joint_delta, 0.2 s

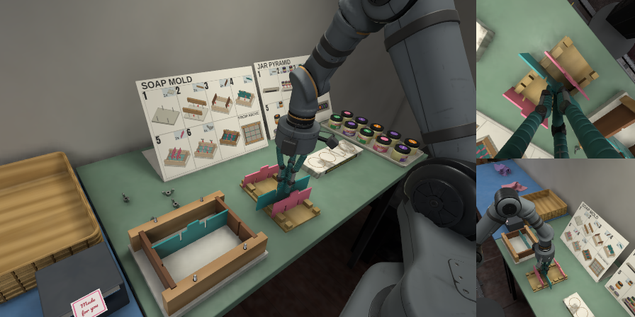R joints 71 -48 34 116 -9 35 -108, 423 -279 62, 0 0 -100, -97 24 0, 9. Torso joints 728. Base. Camera 163 255 539, 52 -64 -57, -74 -67 8

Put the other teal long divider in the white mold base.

R493509461493486554483491
